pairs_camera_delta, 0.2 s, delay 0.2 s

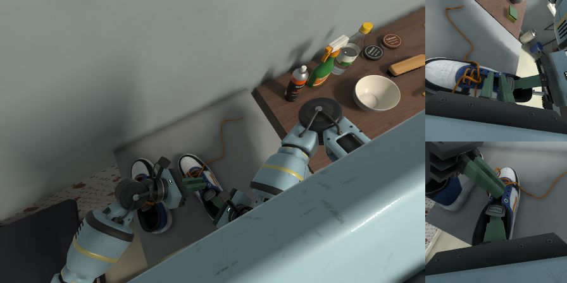R 7 182 631, -50 -10 86, 54 -81 22, 0. L -39 132 636, 81 -1 58, 48 57 -67, 13. Base. Camera 744, -11 -33 -94

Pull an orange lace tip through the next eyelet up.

R: position x=+0 y=+0 z=+0 | L: position x=-3 y=-8 z=+7 rotation rx=+0.1 ry=+0.2 rz=+0.5 | base forward=+0 left=+0 turn_left=+0.0
